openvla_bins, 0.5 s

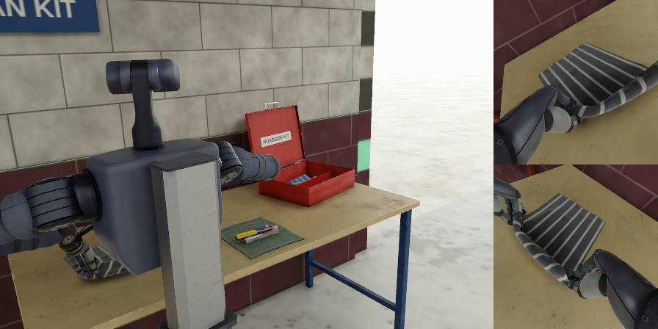R -300 275 1424, 7 98 -16, -72 16 68, 0, tips 17 42 124, 22 51 126, 8 49 127, -13 47 121, -28 49 109. L -503 356 1328, 34 90 27, 40 12 -91, 0, tips 16 -44 124, 22 -52 126, 4 -48 126, -13 -47 122, -28 -49 110. Base. Camera 697, -4 -97 -25

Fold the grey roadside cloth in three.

129 131 128 128 128 128 0 128 128 128 128 128 128 128 128 128 128 128 128 128 128 128 129 129 127 127 127 127 0 128 128 128 128 128 128 128 128 128 128 128 128 128 128 128 128 128 128
